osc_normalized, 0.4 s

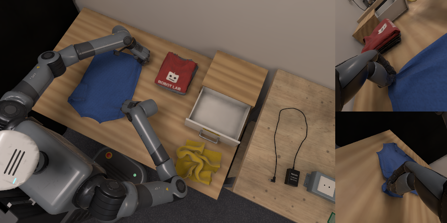R 398 15 32, -1 3 -100, -16 99 4, 0, tips 17 43 123, 24 53 123, 6 53 127, -13 48 121. L 678 151 20, -2 3 -100, -31 95 3, 0, tips 17 -36 123, 24 -50 125, 6 -47 124, -13 -47 121. Base. Camera 221 -353 1196, 25 18 -95, 58 -81 0

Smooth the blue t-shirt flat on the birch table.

[-0.027, 0.108, 0.187, -0.044, -0.002, -0.067, 1.00, 0.000, 0.000, 0.000, 0.000, 0.000, 0.000, 0.000, 0.000, 0.000, 0.000, 0.000, 0.000, -0.011, 0.051, 0.082, -0.072, -0.025, 0.006, 0.99, 0.000, 0.000, 0.000, 0.000, 0.000, 0.000, 0.000, 0.000, 0.000, 0.000, 0.000, 0.000, 0.000, 0.000, 0.000]
